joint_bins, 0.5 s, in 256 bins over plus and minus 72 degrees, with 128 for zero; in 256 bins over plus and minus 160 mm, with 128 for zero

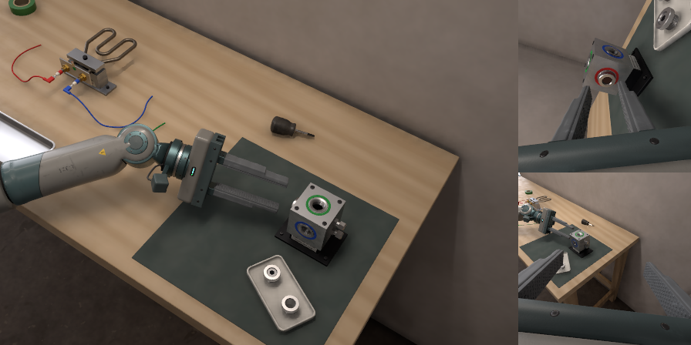R joints -14 58 63 111 -71 87 -25, 439 -563 334, 73 54 -43, 57 -82 -7, 128. L joints 42 14 -50 78 -81 36 -122, 696 -146 73, 26 -95 -18, -50 3 -87, 43. Torso joints 725. Camera 125 -377 906, 56 26 -78, 48 -87 5

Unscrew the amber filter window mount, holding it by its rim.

128 128 128 128 128 128 128 255 126 123 129 124 128 126 118 85 128
